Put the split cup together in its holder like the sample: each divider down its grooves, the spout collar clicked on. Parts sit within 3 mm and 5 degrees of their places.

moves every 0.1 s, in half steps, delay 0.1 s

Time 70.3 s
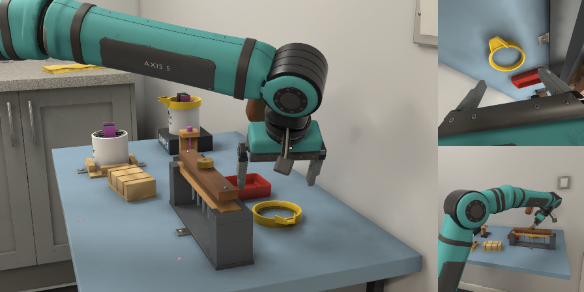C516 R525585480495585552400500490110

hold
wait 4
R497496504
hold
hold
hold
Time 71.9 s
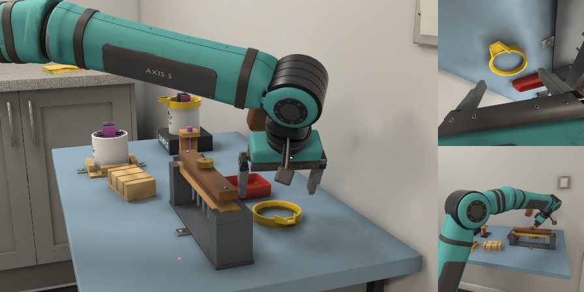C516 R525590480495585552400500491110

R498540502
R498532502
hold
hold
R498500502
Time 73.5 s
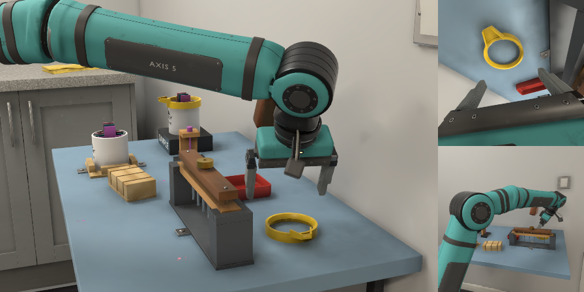C516 R528586469496589545400500491110

R503498482494500499500
hold
hold
hold
hold
R498510502
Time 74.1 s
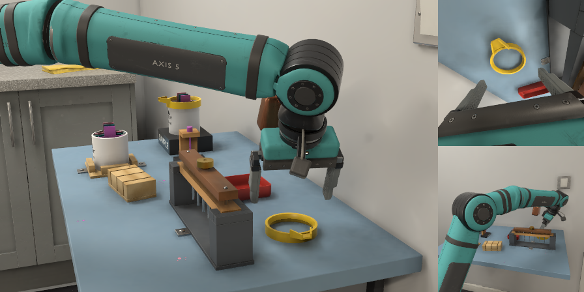C516 R529586466496591542400500490110

R498526502
R498544502
R498556502
R498554502
R498546502
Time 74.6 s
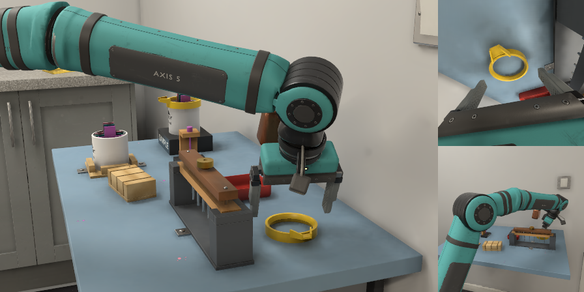C516 R529593466496591542400500490110

R498528502
hold
hold
hold
hold
R498498502500500500460
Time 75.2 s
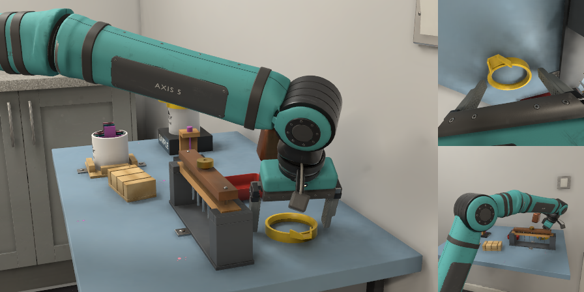C516 R529598466496591542400500490110

R498498502500500500460
R498498502500500500460
R498496500500500500460
R498496500500500500490
R498496500500500500490
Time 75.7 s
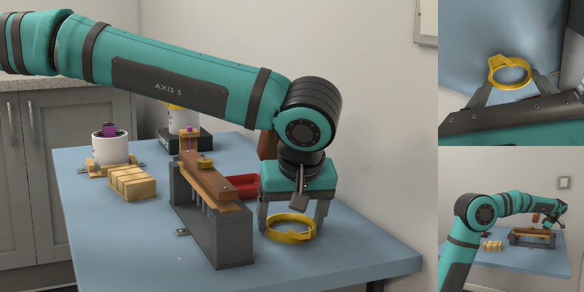C516 R529598466496591542400500490084

R498490502500500500490
R500480502
R497454504500506500500
R497426506500518500500
R490398512500530500500
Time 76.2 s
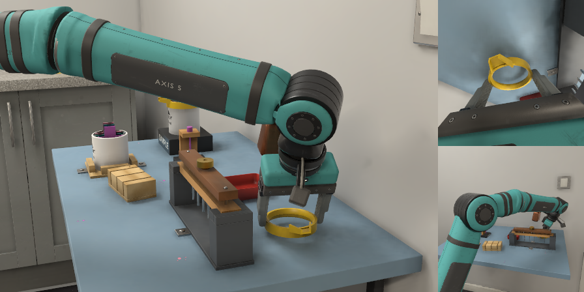C516 R529595466496591542400500492084

R479378523500542500500
R464376539500548500500
R448384554500552500500
R432402568500552498500
R420424581500552498500
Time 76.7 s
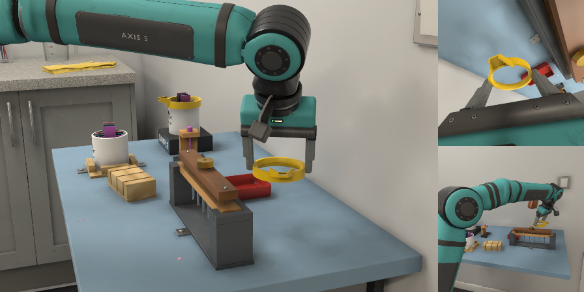C516 R524573472509591541402499522084

R409446590500550498500
R403466595500546500500
R400482597500542500500
R400492598500540500500
R398496598500540500500
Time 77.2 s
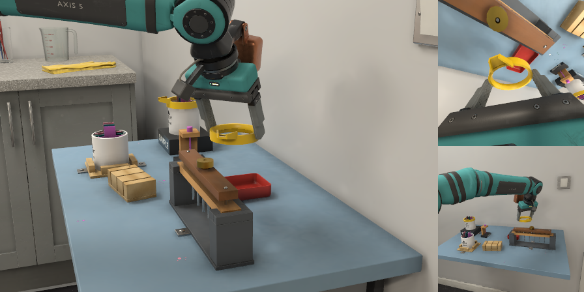C516 R506564490522591536415500552084

R397498598500540500500
R397498598500540500500
R398500598500538500500
R397500596500538500500
R397500595500538500500
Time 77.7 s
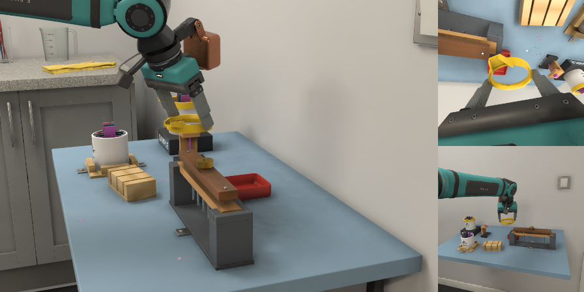C516 R486564510531591528433500574084

R395498596501538499500
R398498596501538499500
R397500597503536500500
R397502596502532501500
R396504595502530501500
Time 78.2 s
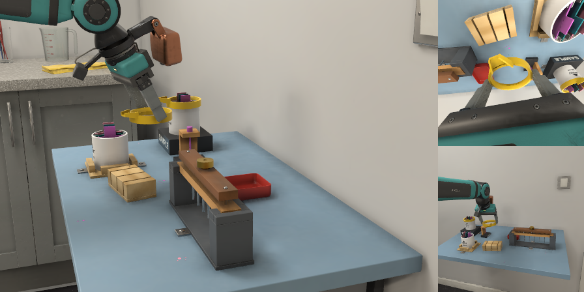C516 R466565529538590519454501589084

R396504595500530500500
R400510592500534500500
R407516584502538501500
R425520566502536501500
R448522543502528501500
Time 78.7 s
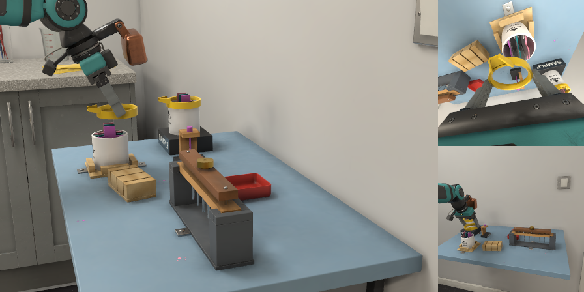C516 R446567547542590510476501597084

R472518523502518501500
R487510509
R495504503
hold
hold
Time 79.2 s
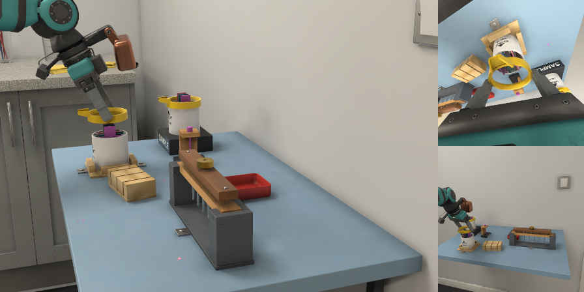C516 R441570552542590506487500599084

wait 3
R498498498
hold
hold
R498510498498500500500
R500520498
R500534500
R500538500
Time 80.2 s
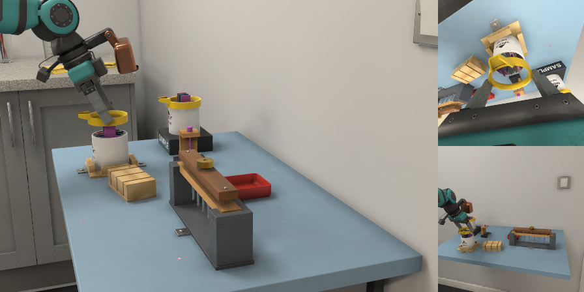C516 R441572551542591505487500599084

R498536500
R498528500
R498524498
R498518500
R500516498
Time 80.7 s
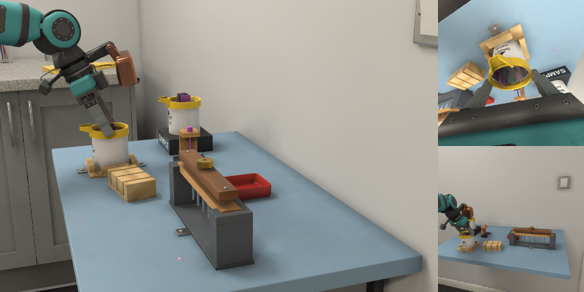C516 R442579552542591505487501599084

R500516500
R500514498
R500518498
hold
hold
hold
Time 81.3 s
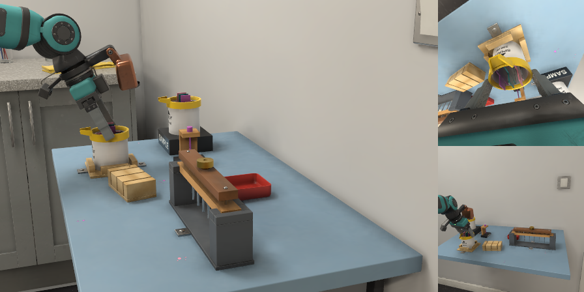C516 R442580552542590505487500599084

R498506500
R496496499
R496490499
R496486499
hold
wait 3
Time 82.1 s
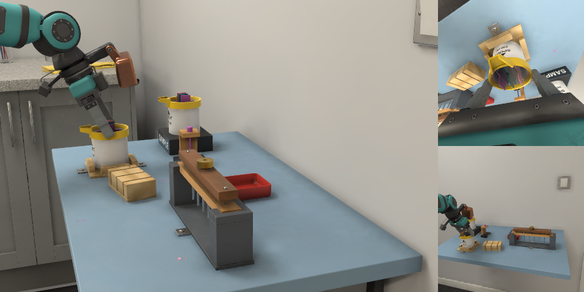C516 R441579552543590505487501599084

R498500500500498502500
R498504500500496502500
R498506500
R496506499500496500526
hold
R496498499
hold
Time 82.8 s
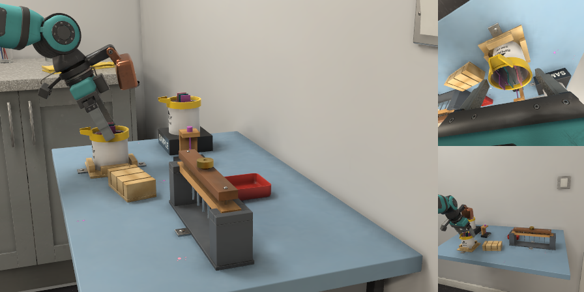C516 R441580552542590506484501599109

hold
hold
R499494498
R499484498
R498470500
R498448500500494500500
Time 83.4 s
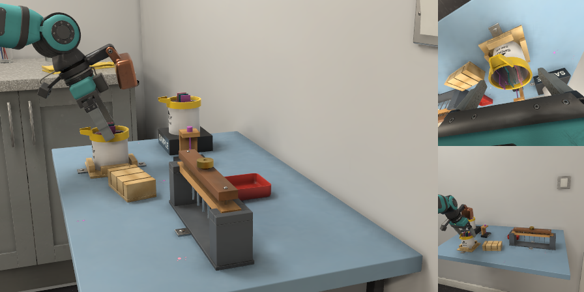C516 R441579551542591506484501599110

R496428501500486500500
R490410498500472500500
R481400495500462500500
R472400489502458501500
R465408485502458501500
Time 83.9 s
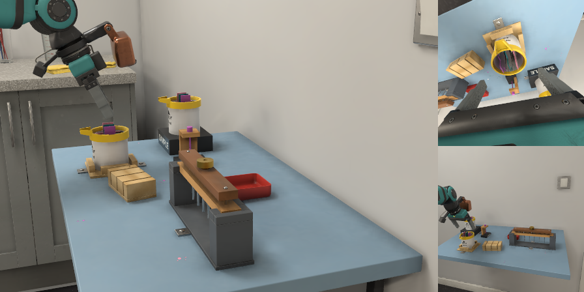C516 R440566551541591511473501596110

R467432486502466501500
R472452488500476500500
R483474493
R490486496500494500500
hold
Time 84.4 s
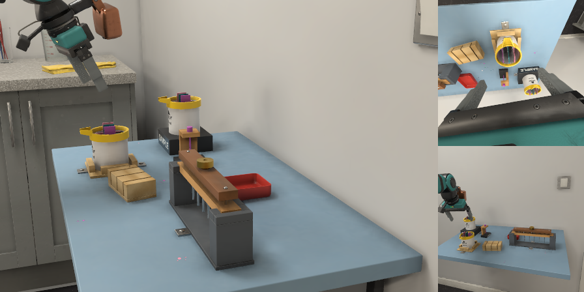C516 R435553549537591520452500588110

hold
hold
hold
hold
hold
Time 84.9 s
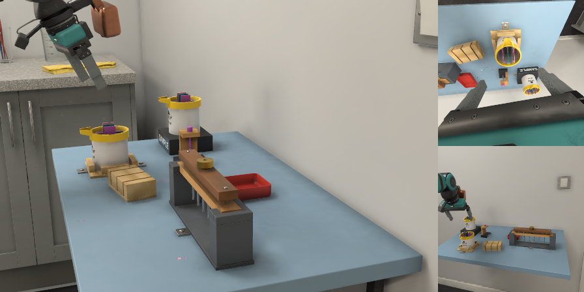C516 R434552549537591521451500587110

hold
hold
hold
hold
hold
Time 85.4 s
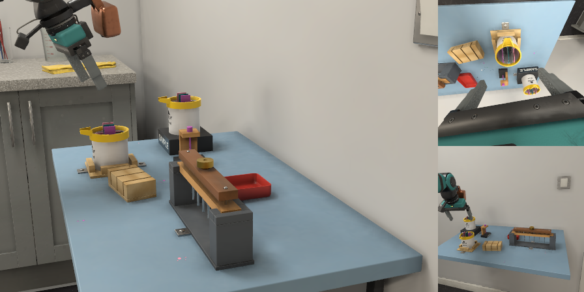C516 R434552549537591521451500587110

done
